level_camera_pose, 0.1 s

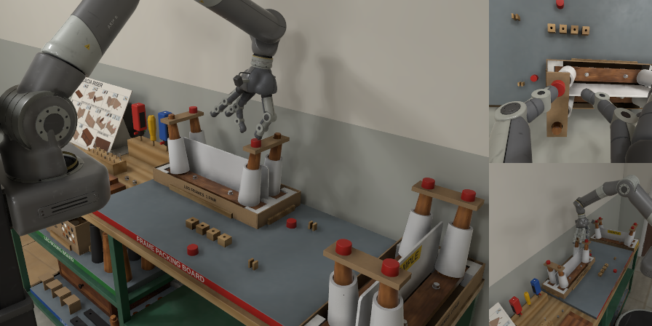R 18 428 1277, -16 98 -8, -73 -6 68, 38, tips 0 -33 177, 30 124 157, 0 28 178, -30 122 159. Base. Camera 1515, 0 39 92, 100 0 0
R504607569484598492427494568038t500500500i500500500m500500500r500500500 B500500500

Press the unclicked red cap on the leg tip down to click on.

R508608566483598492427493568037t500502499i500499500r500503497
